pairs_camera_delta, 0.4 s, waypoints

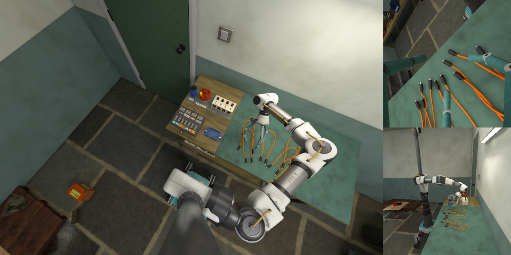R 411 103 964, -10 90 42, 12 -41 90, 91, tips 0 -51 200, 45 26 200, -45 26 200. Base. Camera 1068, -1 -36 -93

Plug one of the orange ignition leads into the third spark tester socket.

position x=+13 y=+5 z=+27 rotation rx=-2.9 ry=-2.9 rz=-6.3 grip=-35 thumb thumb_x=+0 thumb_y=+20 thumb_z=+0 index index_x=-17 index_y=-10 index_z=+0 middle middle_x=+17 middle_y=-10 middle_z=+0 | base forward=+0 left=+0 turn_left=+0.0
